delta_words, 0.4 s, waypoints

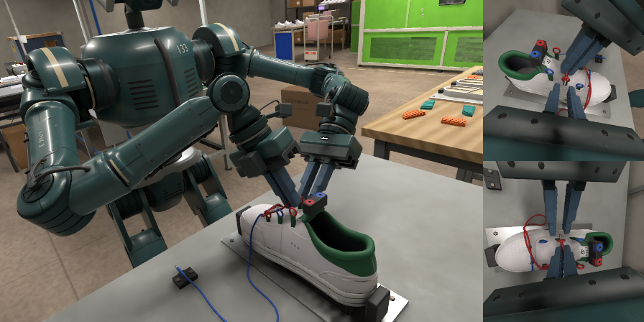R 54 307 458, 43 89 -17, 70 -45 -56, 4. L 90 320 487, -50 63 -59, -68 14 72, 15. Base. Camera 447, -5 44 90, 99 11 0

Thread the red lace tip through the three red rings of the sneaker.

R right 2 down 1 away 2 tipaway 0 close 4 L left 3 down 2 near 3 tipaway 0
